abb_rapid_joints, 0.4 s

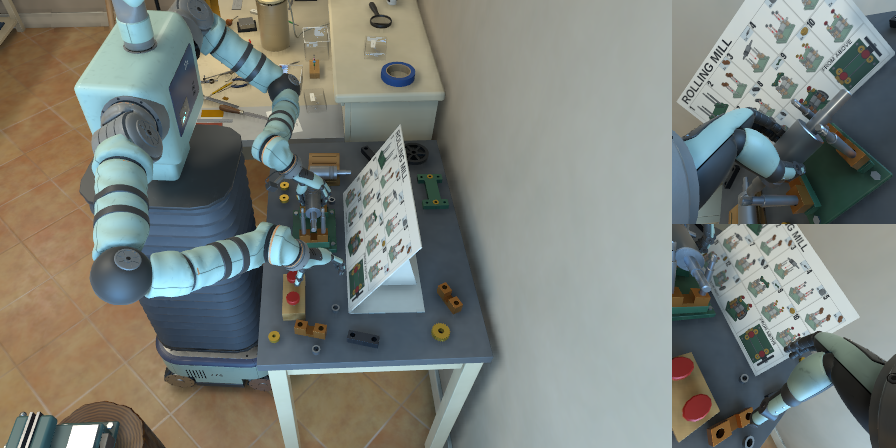R joints 33 88 -56 123 62 -39 46, 398 -312 172, 0 0 -100, 90 43 0, 81, tips 13 -11 103, 18 89 104, 3 90 105. L joints 50 13 -73 106 58 -129 138, 364 -47 133, 0 0 -100, -100 -9 0, 36, tips 13 -15 105, 17 -63 105, 3 -64 105. Torso joints 339. Base. Camera 469 -977 1113, -3 66 -75, 100 5 0
T_ROB_R: MoveAbsJ [32.7,87.6,-56.3,122.6,61.8,-39.5,46.2], vmax, fine, tool0;
T_ROB_R: g_MoveTo 80.6;
T_ROB_R: Set_thumb [13.0,-11.0,103.1];
T_ROB_R: Set_index [18.3,89.4,103.9];
T_ROB_R: Set_middle [3.5,89.5,105.4];
T_ROB_L: MoveAbsJ [49.9,12.9,-72.7,106.0,57.7,-128.6,138.0], vmax, fine, tool0;
T_ROB_L: g_MoveTo 35.7;
T_ROB_L: Set_thumb [12.9,-15.3,104.7];
T_ROB_L: Set_index [17.2,-63.3,105.4];
T_ROB_L: Set_middle [3.1,-64.0,105.3];
Set_torso [339.3];
Set_base [0.0,0.0,0.0];

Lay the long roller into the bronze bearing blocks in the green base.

T_ROB_R: MoveAbsJ [32.5,87.7,-56.3,122.6,61.6,-39.2,46.2], vmax, fine, tool0;
T_ROB_R: Set_thumb [12.8,-11.2,103.0];
T_ROB_R: Set_index [18.3,89.5,103.8];
T_ROB_R: Set_middle [3.5,89.7,105.4];
T_ROB_L: MoveAbsJ [49.5,13.3,-75.7,103.3,53.7,-122.7,136.3], vmax, fine, tool0;
T_ROB_L: g_MoveTo 20.6;
T_ROB_L: Set_thumb [15.0,-44.0,95.6];
T_ROB_L: Set_index [16.8,-42.9,100.0];
T_ROB_L: Set_middle [3.5,-55.3,102.9];
